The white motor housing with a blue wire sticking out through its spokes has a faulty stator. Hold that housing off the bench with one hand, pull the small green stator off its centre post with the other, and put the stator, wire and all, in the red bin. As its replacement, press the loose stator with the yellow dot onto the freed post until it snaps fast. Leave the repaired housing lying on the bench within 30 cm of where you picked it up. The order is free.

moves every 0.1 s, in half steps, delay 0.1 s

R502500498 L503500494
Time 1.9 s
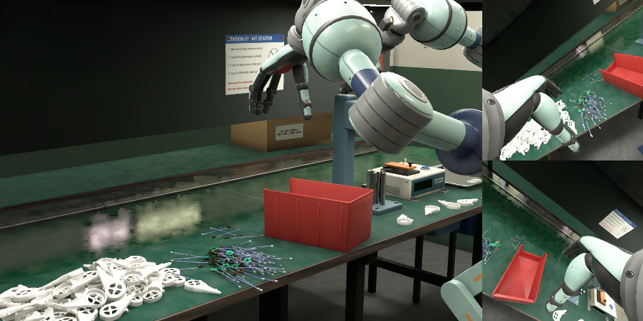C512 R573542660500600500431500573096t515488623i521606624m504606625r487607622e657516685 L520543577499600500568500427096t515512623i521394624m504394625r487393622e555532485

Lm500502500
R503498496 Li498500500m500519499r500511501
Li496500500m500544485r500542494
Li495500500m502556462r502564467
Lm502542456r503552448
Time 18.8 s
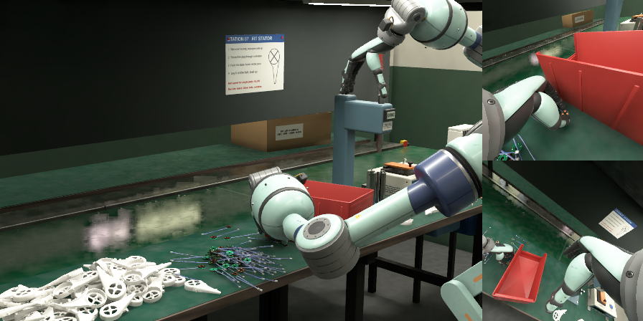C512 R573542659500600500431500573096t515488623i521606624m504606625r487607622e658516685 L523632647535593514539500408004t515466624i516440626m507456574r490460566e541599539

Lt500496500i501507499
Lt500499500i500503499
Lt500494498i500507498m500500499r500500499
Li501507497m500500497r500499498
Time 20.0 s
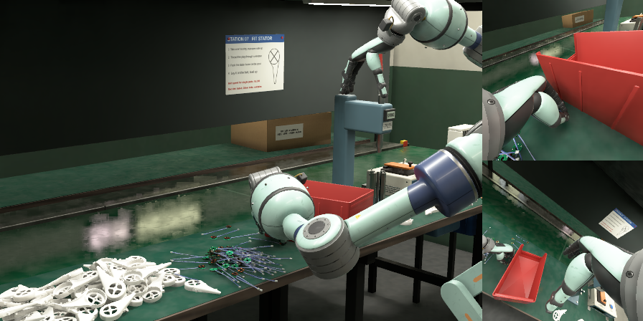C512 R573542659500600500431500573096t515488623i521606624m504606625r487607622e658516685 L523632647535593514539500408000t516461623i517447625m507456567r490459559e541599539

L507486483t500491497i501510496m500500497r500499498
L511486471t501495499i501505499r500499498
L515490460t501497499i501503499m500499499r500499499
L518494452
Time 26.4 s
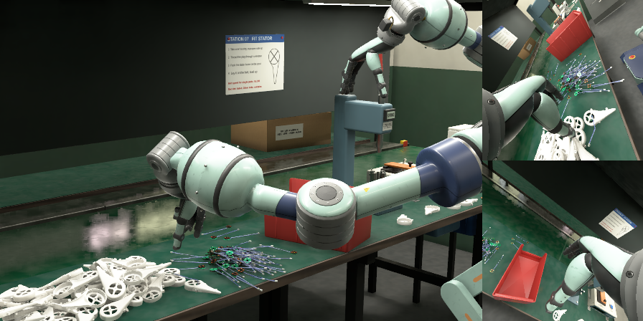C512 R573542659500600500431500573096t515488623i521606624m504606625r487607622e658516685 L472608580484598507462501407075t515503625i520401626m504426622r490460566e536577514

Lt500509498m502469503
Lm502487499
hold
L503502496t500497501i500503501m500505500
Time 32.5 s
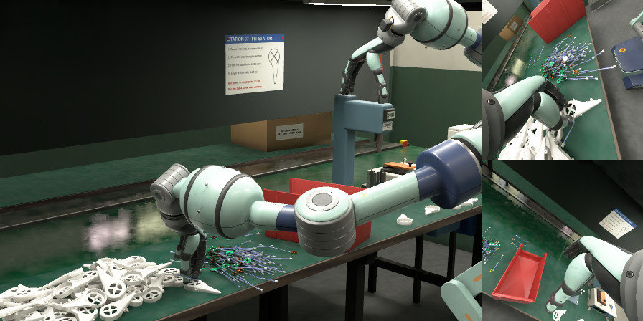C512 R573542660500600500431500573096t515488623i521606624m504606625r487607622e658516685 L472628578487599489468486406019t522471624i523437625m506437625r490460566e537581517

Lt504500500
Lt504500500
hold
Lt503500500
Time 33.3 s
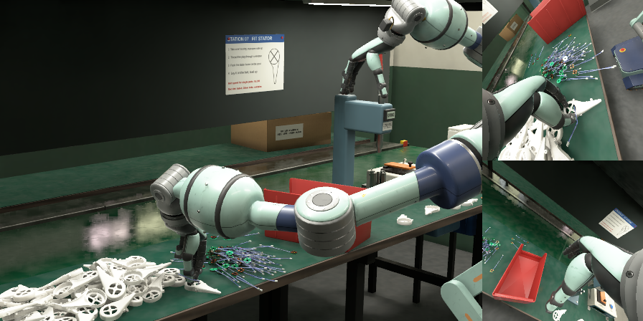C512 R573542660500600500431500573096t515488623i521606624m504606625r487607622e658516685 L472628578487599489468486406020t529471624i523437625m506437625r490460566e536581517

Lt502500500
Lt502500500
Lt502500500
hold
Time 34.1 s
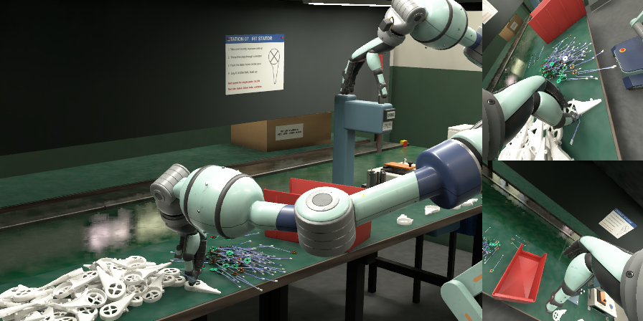C512 R573542660500600500431500573096t515488623i521606624m504606625r487607622e658516685 L472628578487599489468486406020t533471624i523437625m506437625r490460566e536581517

Lt501500500
Lt501500500
Lt501500500
Lt501500500
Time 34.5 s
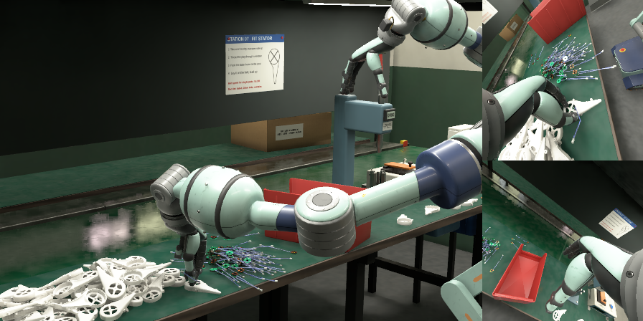C512 R573542660500600500431500573096t515488623i521606624m504606625r487607622e658516685 L472628578487599489468486406020t534472624i523437625m506437625r490460566e536581517

Lt501500500
hold
Lt501500499
hold
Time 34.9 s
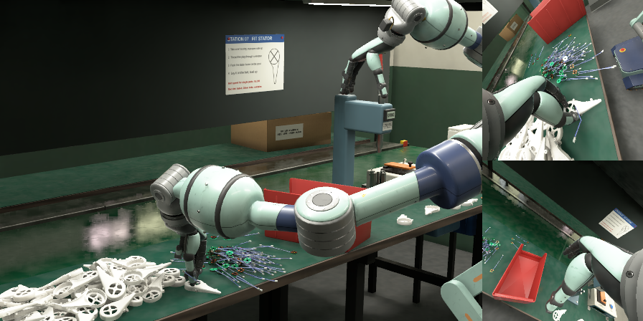C512 R573542660500600500431500573096t515488623i521606624m504606625r487607622e658516685 L472628578487599489468486406020t535472624i523437625m506437625r490460566e536581517

Lt501500500
Lt501500500
Lt501500500
Lt501500500
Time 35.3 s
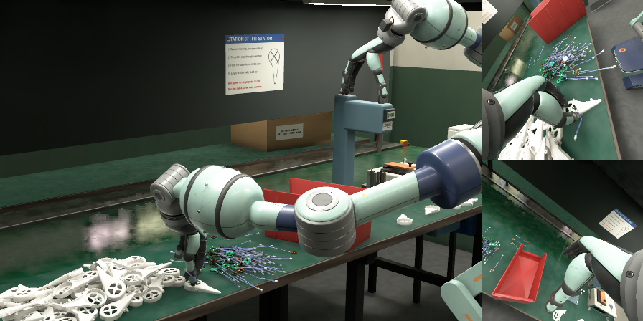C512 R573542660500600500431500573096t515488623i521606624m504606625r487607622e658516685 L472628578487599489468486406020t536472624i523437625m506437625r490460566e536581517

Lt501500500
Lt501500500
Lt501500500
Lt501500500
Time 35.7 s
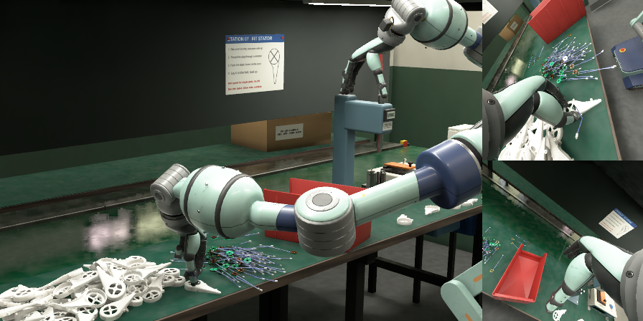C512 R573542660500600500431500573096t515488623i521606624m504606625r487607622e658516685 L472628578487599489468486406020t537472624i523437625m506437625r490460566e536581517

Lt501500500
Lt501500500
Lt501500500
Lt501500500
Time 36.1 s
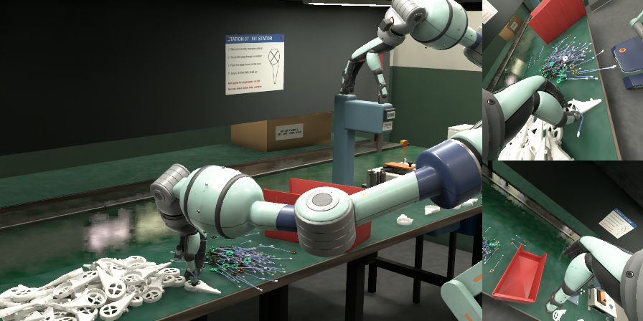C512 R573542660500600500431500573096t515488623i521606624m504606625r487607622e658516685 L472628578487599489468486406020t538472624i523437625m506437625r490460566e536581517

hold
Lt501500499
Lt501500499
hold
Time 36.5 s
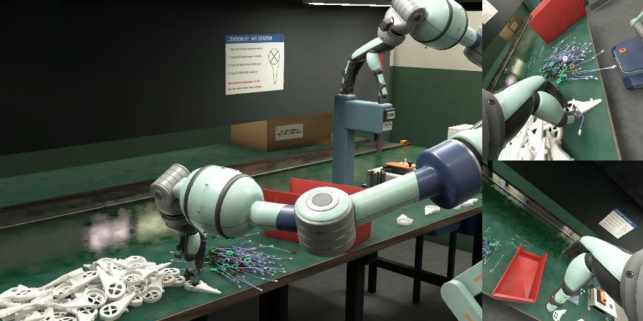C512 R573542660500600500431500573096t515488623i521606624m504606625r487607622e658516685 L472628578487599489468486406020t539472623i523437625m506437625r490460566e536581517

Lt501500500
Lt501500500
Lt501500500
Lt501500500
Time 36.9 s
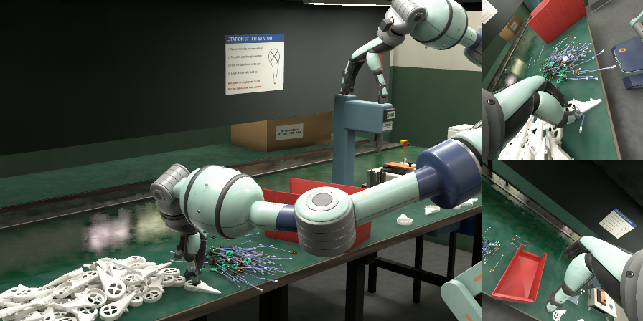C512 R573542660500600500431500573096t515488623i521606624m504606625r487607622e658516685 L472628578487599489468486406020t540472623i523437625m506437625r490460566e536581517

hold
hold
hold
Lt497500501
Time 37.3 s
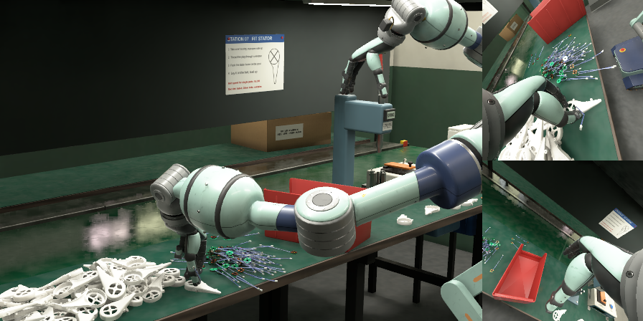C512 R573542660500600500431500573096t515488623i521606624m504606625r487607622e658516685 L472628578487599489468486406020t541472623i523437625m506437625r490460566e536581517

Lt474499501
Lt478498501
hold
Lt493499500
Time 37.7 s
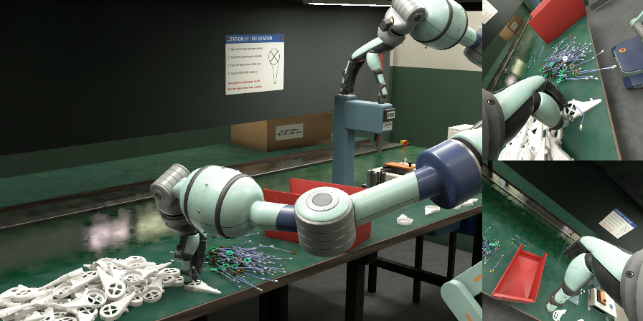C512 R573542660500600500431500573096t515488623i521606624m504606625r487607622e658516685 L472628578487599489468486406018t519470624i523437625m506437625r490460566e536581517

hold
hold
L505496497i501499500
L505490497
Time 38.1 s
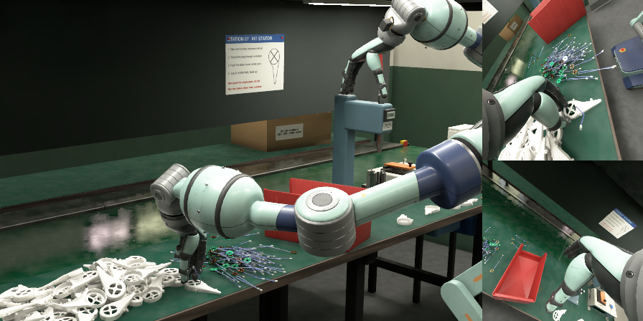C512 R573542660500600500431500573096t515488623i521606624m504606625r487607622e658516685 L472628578487599489468486406018t515470624i524437625m506437625r490460566e536581517

Li500499500
hold
Li499500500
hold
Lt500502500i500499500m500498500
L504498499502500498500t500505500i500495500m500494500
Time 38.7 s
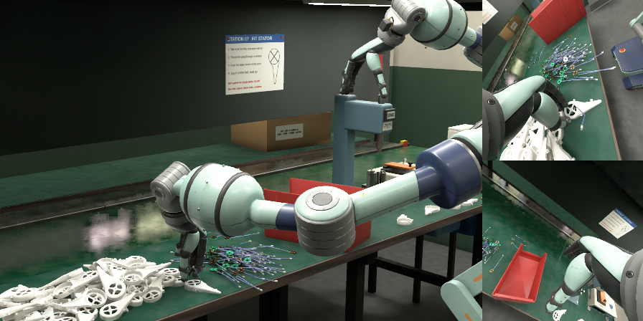C512 R573542660500600500431500573096t515488623i521606624m504606625r487607622e658516685 L472627578487599489468486406019t515470624i523436625m506437625r490460566e536581517

L505498497505500495500t500508500i500492500m500491500
L507498497508500491500t500510500i500489500m500490500
L509498497510500489500t500510500i500490500m500491500
L509500497510500489500
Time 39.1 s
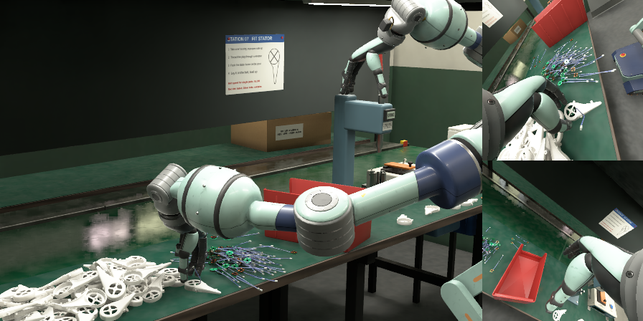C512 R573542660500600500431500573096t515488623i521606624m504606625r487607622e658516685 L473627578493600494467492406040t515480625i523425625m506425625r490460566e536582518

L509502497510500489500
L507506497508500491500
L507510497505500495500
L507510497
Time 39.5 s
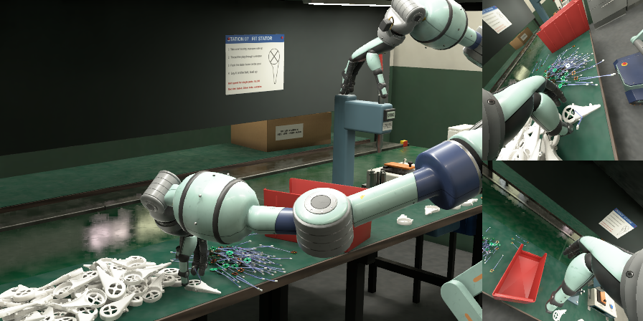C512 R573542660500600500431500573096t515488623i521606624m504606625r487607622e658516685 L474629578500600500467500406047t515484624i523422625m506423625r490460566e536583520

L505508497
L505508497
L507508497
L507506497
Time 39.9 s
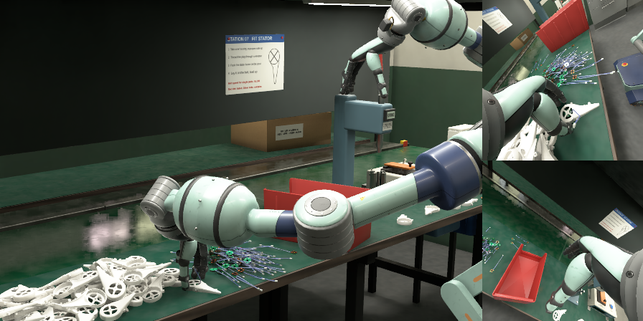C512 R573542660500600500431500573096t515488623i521606624m504606625r487607622e658516685 L474631578500600500467500406047t515484624i523422625m506423625r490460566e536584520

L505504497
hold
hold
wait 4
L507500495
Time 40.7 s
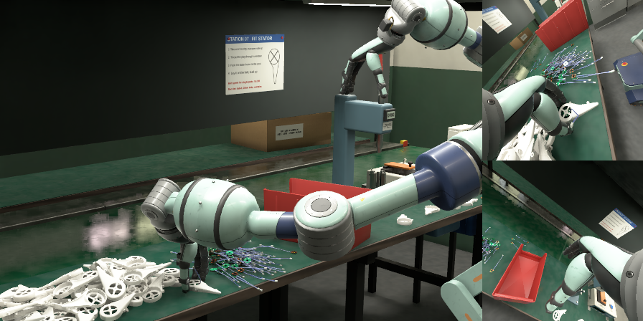C512 R573542660500600500431500573096t515488623i521606624m504606625r487607622e658516685 L474631578500600500467500406047t515484624i523422625m506423625r490460566e537584520

L509500495
L509502495
hold
L505504497t501500500
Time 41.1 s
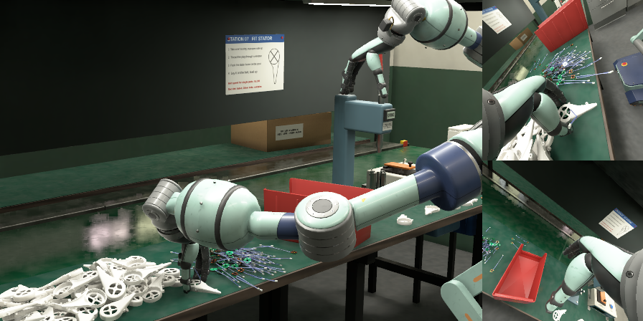C512 R573542660500600500431500573096t515488623i521606624m504606625r487607622e658516685 L475632578499600500467500406047t514484624i523422625m506423625r490460566e537584519

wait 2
Lt501496500i500503500m500503500
Lt501495500i500505500m500505500
hold
Lt501495500i500505500m500505500
Lt501495500i500505500m500505500
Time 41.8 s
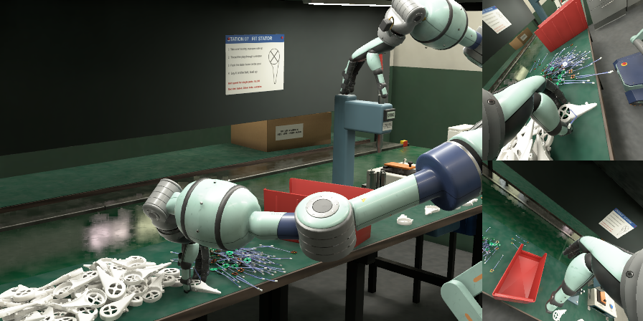C512 R573542660500600500431500573096t515488623i521606624m504606625r487607622e658516685 L475632578499600500467500406041t514483624i523426625m506427625r490460566e537584519

Li500505500m500505500
Lt501494500i500505500m500505500
Lt501499500i500505500m501500500
Lt501497500i500501500m500501500
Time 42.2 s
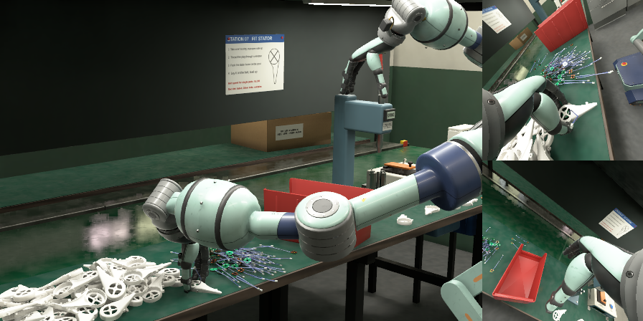C512 R573542660500600500431500573096t515488623i521606624m504606625r487607622e658516685 L475631578499600500467500406036t514482625i524430626m506432626r490460566e537584519

Lt501490498i500503499m500504498r500500499
Lt501483496i499505498m499507497r500500497
L505504497t502479496i499508498m500508497
Lt502481496r500500497
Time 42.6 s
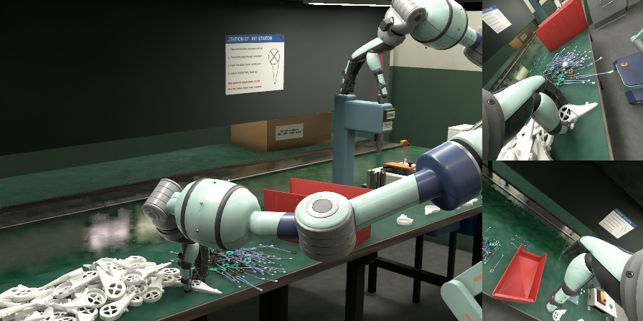C512 R573542660500600500431500573096t515488623i521606624m504606625r487607622e658516685 L475632578499600500467500406034t515480624i524431625m506432625r490460564e537584519

Li499509498r500500497
Lm500508497r500500497
Lr500500497
hold
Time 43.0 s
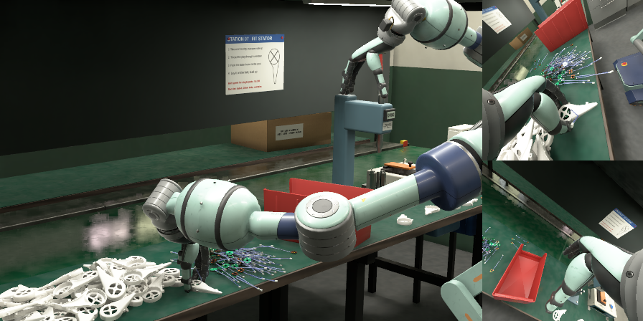C512 R573542660500600500431500573096t515488623i521606624m504606625r487607622e658516685 L475632578499600500467500406034t515480624i524431625m506432625r490460560e537584519

Lr500499497
hold
hold
Rm500499500 Lr500499498
Ri498500500m500485500r500492501
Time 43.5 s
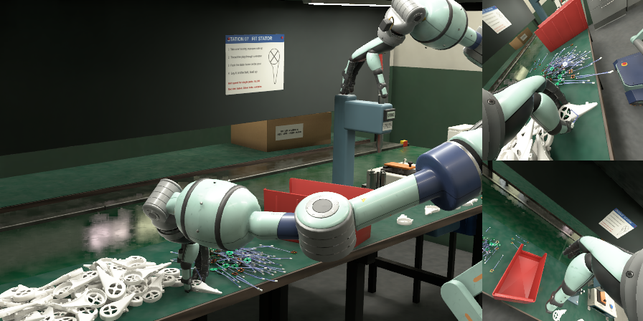C512 R573542660500600500431500573096t515488623i521606624m504606625r487607622e658516685 L475632578499600500467500406034t515480624i524431625m506432625r490459557e537584519

Ri496500500m500453485r500462496
Ri495500500m501445465r502437471
Rm502457453r502446450
Ri498500500m502482464r503472453
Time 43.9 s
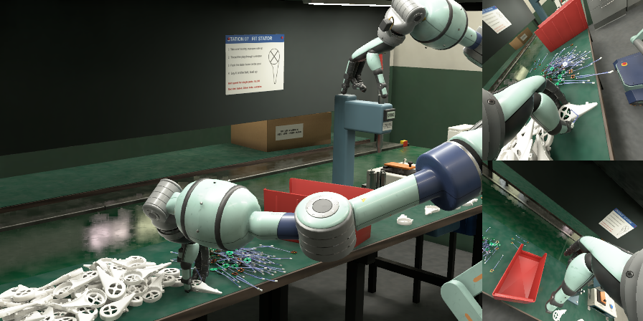C512 R573542660500600500431500573074t515488623i516605624m505549593r489545595e658516685 L475632578499600500467500406034t515480624i524431625m506432625r490458556e537584519

Rr501495472
Rm501499494r500500491
Rr500500496
R496500497498500502500t500503501i500497501r500500498 L505498497
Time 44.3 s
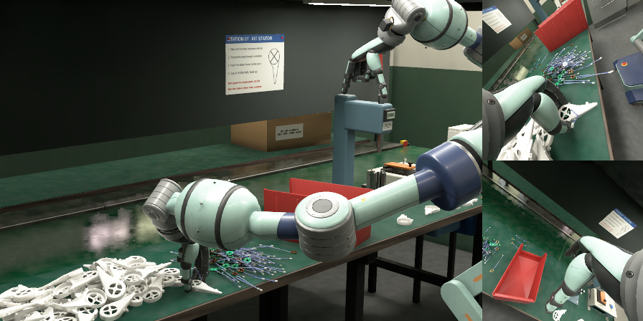C512 R573542660500600500431500573072t515488623i516605624m506544575r490540568e658516685 L475632578499600500467500406034t515480624i524431625m506432625r490458556e537584519

R490504496491500507500t500507501i499493501 L505490497
R482508497486498510500t500510501i500490501 L504462499
R478512498482496513500t500511500i500490500 L504424499502498498500
R476514498477498516500t500510500i500490500 L507408505507496493500
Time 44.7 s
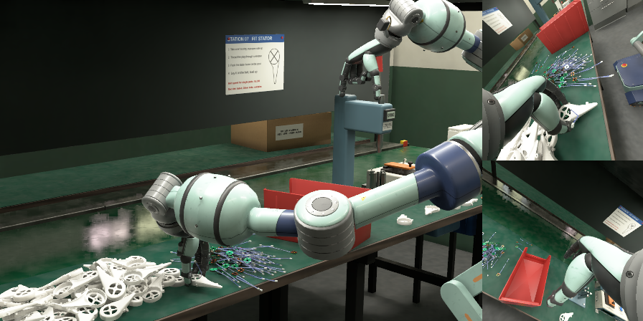C512 R569544659494599491430502572056t515498624i515595625m506544574r490540566e658520687 L475623578500600500467500406033t515480624i524431625m506432625r490458556e536581518

R474514496477498518500t500510500i500490500 L515416517513494482500
R472514495477498516500t500511500i500489500 L520436524519492473500
R472516495477498516500t500511500i500489500 L520456528521490471500
R472516497479498517500t500512500i500489500 L520468528521488471500
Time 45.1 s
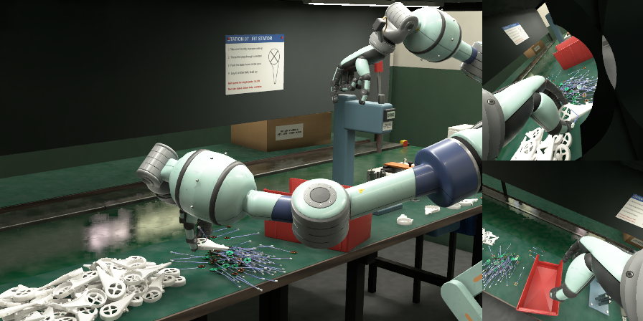C512 R562548658482595473429506570037t515511624i515581625m506544574r490540566e658528691 L479609584517598513474518405033t515480624i524431625m507432625r490458556e535579522

R472514497479496517500t500511500i500489500 L522472528521488469500
R472514495477496516500t500509500i500489500 L524474528523488469500
R474516496477498516500t500508500i500489500 L524476528523490471500
R472516495477498516500t500509500i500489500 L522476528521490471500
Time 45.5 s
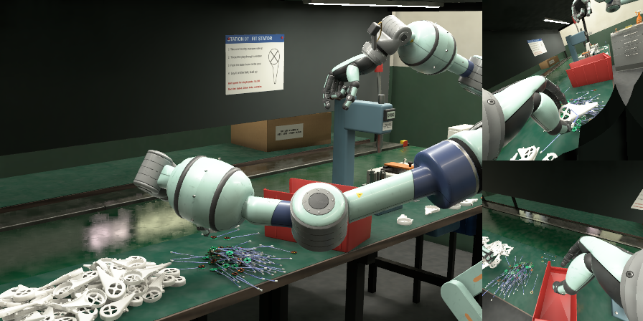C512 R555551657472586457426509567019t515522624i515568625m507544574r490540566e658537694 L483602592536588531488537408033t515480624i524431625m507432625r490458556e535582524

R472516495477498516500t500510500i501490500 L522474528521488471500e500514524
R472516497477498516500t500510500i500496500 L524474528523488471500
R472516495477498516500t500502499i500497499 L524476528523488471500
R475516494479498517500t501513496i502485495m500500498r500500498 L524476528521490469500
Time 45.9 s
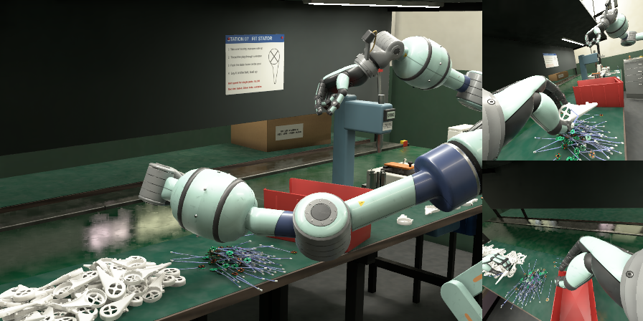C512 R548554656463573443424512564004t515533624i516560625m507544574r490540566e658547695 L488596599550572548506553415033t515480624i524431625m507432625r490458556e537587524

R472518495479498517500t500501500i500499500m499500500r500500499 L522476528521490469500
R472516497477498516500t500503499i500498499 L522476528523488471500
R472516495477496516500t501514495i502489495m500500498r500501498 L524476528523488471500
R473518493477496516500t499498501i499504501m500499500r500500501 L524476528523488471500
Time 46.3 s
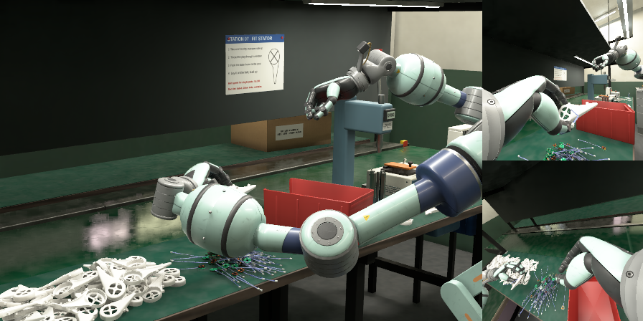C512 R541557655457558430421513560000t516539622i517552623m506544574r490540565e657558695 L492590607559551563525562426033t515480624i524431625m507432625r490458556e541595524

R473518493477498516500t500504499i500498499m500500499r500500501 L525476531523490469500
R473518491479498517500t500497501i499504501m500500497r500500497 L523476530521490469500e517534519
R471518493477498516500t500497501i499505502m500500501r500500501 L523476530521488471500
R471516493477498516500t501506498i501496499m500499500r500500499 L524476528523488471500
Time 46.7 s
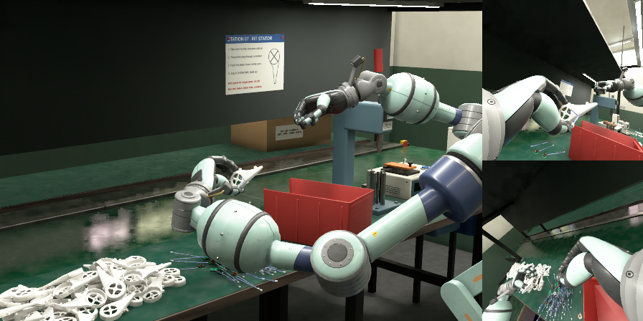C512 R534561654453539421418513556000t515538623i516555624m506544572r490540563e655568693 L496584614562526574545565439033t515480624i524431625m507432625r490458556e546604523

R473516491477498516500t502517494i503485494m500500498r500501499 L526478529523490471500
R473518491477498516500t502521492i503481491m500500497r500500497 L525476531521490471500e533552546
R471518489479498517500t499494502i498506502m500500502r500500502 L525476531521488469500
R468520485479498517500t499492502i497507502 L525476533523488469500
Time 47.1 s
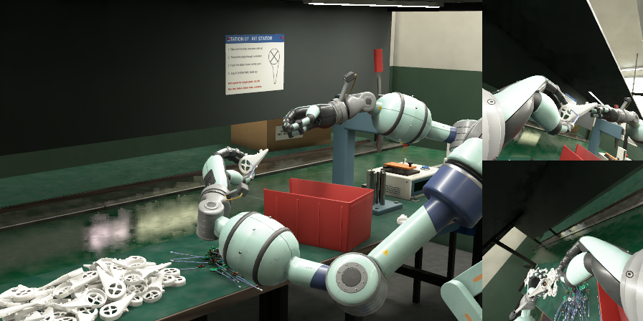C512 R527564652451519415415512552000t516543622i522552624m506543571r490540563e651579688 L501579622558499581564562455033t515480624i524431625m507432625r490458556e554616528

R467522476479498517500 L525476531523490471500
R469524466484500512500i497503501 L525476531523490471500
R474520461491500507500t500499501 L525476531523488471500
R482514461 L524478528519490473500e540536561
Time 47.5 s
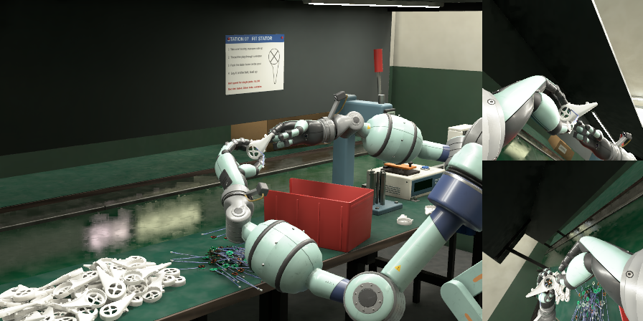C512 R520568647451504413413511549001t515535624i516559626m506543574r490541566e645587680 L506573629548473583580553471033t515480624i524431625m507432625r490458556e564625535

R491510468 L519482521513492480500e533526558
R497504479 L512488512510494488500e519514544
L508494503
R503498492
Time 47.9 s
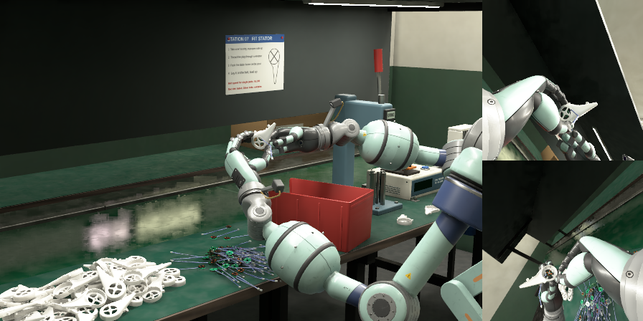C512 R518570642451504413413511549001t515535625i516559626m506543574r490541566e643588678 L508570633541462583586546478033t515480624i524431625m507432625r490458556e570629541

L502498498
hold
hold
Lm499507498r499499500
R505496497
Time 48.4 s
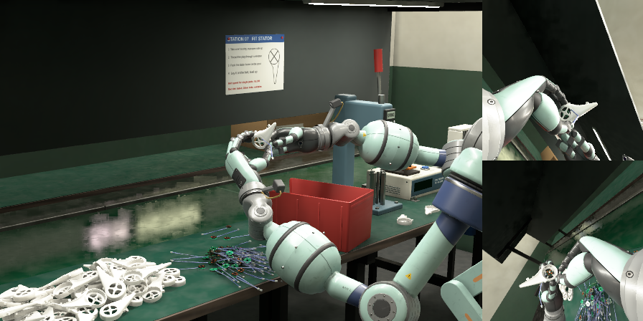C512 R518570642451504413413511549001t515535625i516559626m506543574r490541566e643588678 L508570633541462583586546478033t515480624i524431625m506432625r490458556e570629541

hold
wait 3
R507496495
R507494495
R505496495
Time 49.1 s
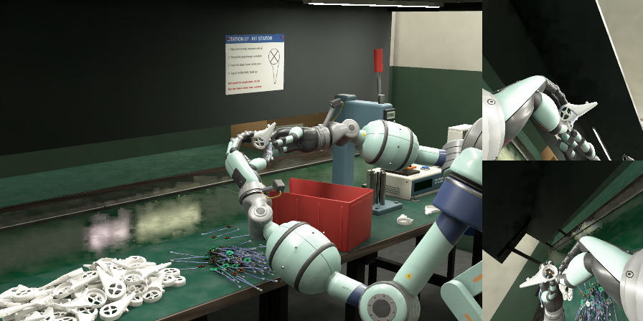C512 R518570642451504413413511549001t515535625i516559626m506543574r490541566e643588678 L508570633542462583586546478033t515480624i524431625m506432625r489457556e570629541

hold
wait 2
R503494494
R499490492
R498488489
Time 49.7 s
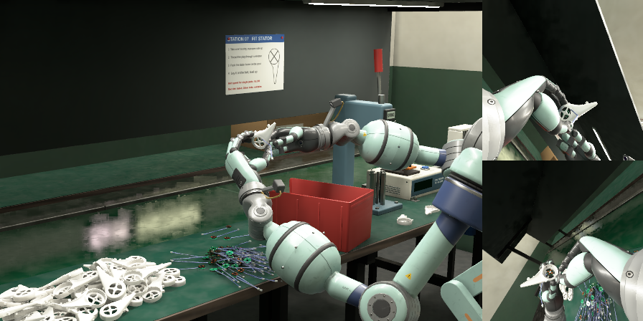C512 R518570642451504413413511549001t515535625i516559626m506543574r490541566e643587678 L508570633542462583586546478033t515480624i524431625m506432625r489457556e570629541

R498488489
R500490490
R500490490
R500490490
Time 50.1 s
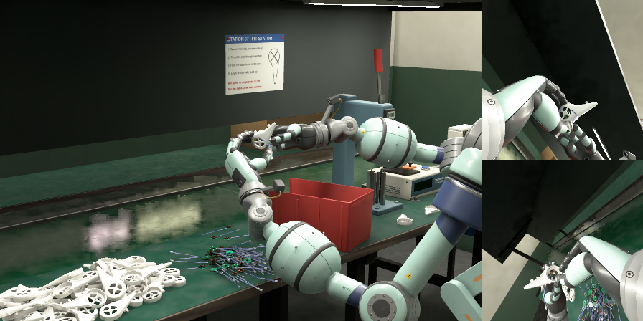C512 R516568640451504413413511549001t515535625i516559626m506543574r490541566e641586677 L508570633542462583586546478033t515480624i524431625m506432625r489457556e570629541

R498488489
R498488489
R500488490
R499490492
